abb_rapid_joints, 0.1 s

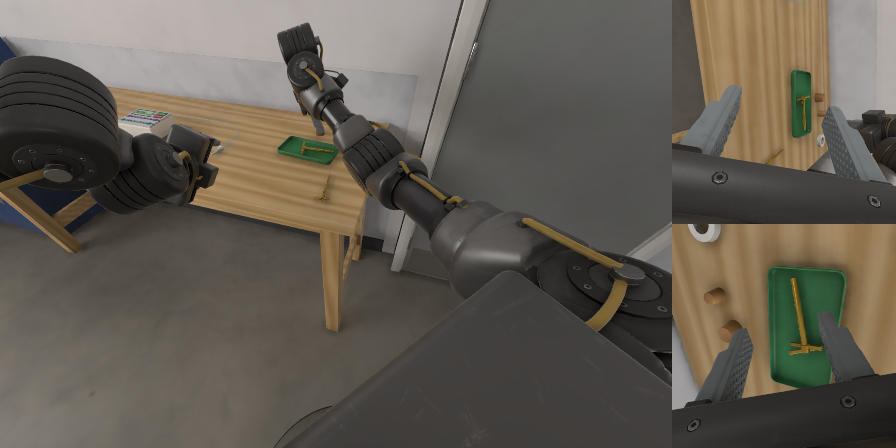R joints 74 15 -23 51 20 -112 -69, 743 -413 129, 17 -34 -92, -70 61 -36, 55. L joints 109 5 -94 107 -66 -41 42, 600 -74 195, 78 -38 -49, 16 -63 76, 68. Torso joints 577. Camera 116 -44 473, 57 -38 -73, -55 -83 0
T_ROB_R: MoveAbsJ [73.5,14.8,-22.9,50.6,19.6,-111.5,-69.4], vmax, fine, tool0;
T_ROB_R: g_MoveTo 55.1;
T_ROB_L: MoveAbsJ [109.5,5.4,-93.8,106.8,-66.0,-40.9,42.2], vmax, fine, tool0;
T_ROB_L: g_MoveTo 68.0;
Set_torso [576.9];

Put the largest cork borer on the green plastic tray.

T_ROB_R: MoveAbsJ [74.5,14.7,-23.1,50.6,19.2,-112.5,-69.3], vmax, fine, tool0;
